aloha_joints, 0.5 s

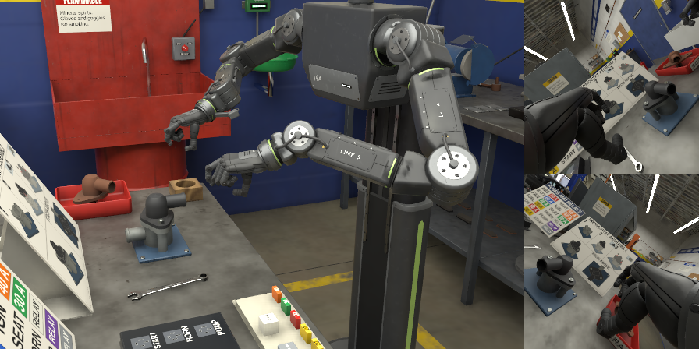R joints 13 70 -47 136 -7 -51 80, 449 -218 182, 41 12 -90, 90 8 42, 25, tips 13 13 91, 13 66 91, 5 37 62, -8 34 56, -18 33 50. L joints 17 45 -40 126 18 -46 37, 483 102 181, 34 -26 -90, -82 39 -42, 25, tips 13 -13 90, 13 -65 92, 5 -36 62, -8 -34 55, -18 -33 50. Torso joints 860. Base. Camera 991 1117 624, -48 -81 -34, -86 51 1
[0.292, 0.790, -0.696, 2.190, 0.307, -0.805, 0.649, 0.31, 0.013, -0.013, 0.090, 0.013, -0.065, 0.092, 0.005, -0.036, 0.062, -0.008, -0.034, 0.055, -0.018, -0.033, 0.050, 0.232, 1.216, -0.817, 2.366, -0.117, -0.895, 1.398, 0.31, 0.013, 0.013, 0.091, 0.013, 0.066, 0.091, 0.005, 0.037, 0.062, -0.008, 0.034, 0.056, -0.018, 0.033, 0.050, 0.860, 0.000, 0.000, 0.000]

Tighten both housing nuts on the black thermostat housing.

done
